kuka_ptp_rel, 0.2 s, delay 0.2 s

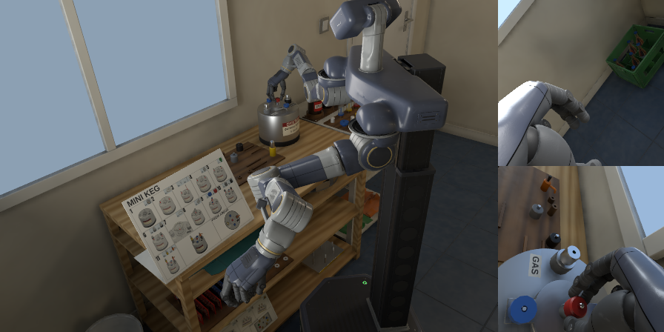R joints 86 74 -6 30 45 -105 -88, 248 -733 218, 0 0 -100, 97 26 0, 19, tips 15 27 124, 24 62 126, 6 62 125, -10 40 66, -22 39 59. L joints 3 73 69 97 -39 -99 -64, 445 501 258, 0 0 -100, -95 -33 0, 45, tips 15 -17 124, 24 -76 126, 7 -77 125, -10 -40 66, -21 -40 60. Torso joints 601. Base. Camera 406 1125 979, 1 -85 -52, -100 4 -8

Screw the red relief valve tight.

R: PTP_REL {A1 0.76, A2 -7.71, A3 -0.19, A4 15.56, A5 -3.25, A6 4.61, A7 19.81}
R: GRIP(2.2)
R: SET_thumb({thumb_x 0.1, thumb_y 1.4, thumb_z -0.3})
R: SET_index({index_x -0.3, index_y -2.1, index_z -1.2})
R: SET_middle({middle_x -0.9, middle_y -1.6, middle_z -0.8})
R: SET_ring({ring_x 0.0, ring_y 0.0, ring_z -2.3})
R: SET_little({little_x 0.2, little_y 0.0, little_z -1.4})
L: PTP_REL {A1 0.03, A2 0.12, A3 -0.12, A4 -0.05, A5 -0.11, A6 -0.08, A7 0.06}
L: GRIP(44.4)
SET_torso({t1 -1.1})
